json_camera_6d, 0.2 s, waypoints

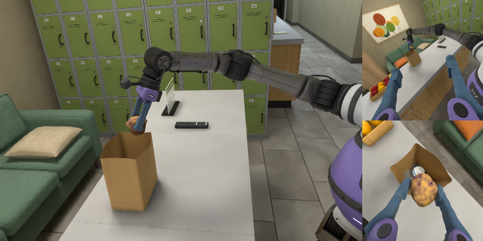R -143 5 912, -35 91 23, -37 -36 86, 52. L 453 -57 491, -66 -11 74, 74 -26 62, 100. Camera 656, -8 -90 -43
{"right": {"position": [-0.143, 0.005, 0.912], "rotation": [-0.862, -0.215, -0.459, -0.365, -0.363, 0.857], "gripper": 0.052}, "left": {"position": [0.453, -0.057, 0.491], "rotation": [-0.126, -0.960, -0.249, 0.739, -0.258, 0.623], "gripper": 0.100}}

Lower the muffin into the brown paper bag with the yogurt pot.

{"right": {"position": [-0.191, 0.029, 0.889], "rotation": [-0.856, -0.338, -0.391, -0.302, -0.287, 0.909], "gripper": 0.051}, "left": {"position": [0.453, -0.057, 0.491], "rotation": [-0.127, -0.960, -0.249, 0.739, -0.259, 0.622], "gripper": 0.100}}
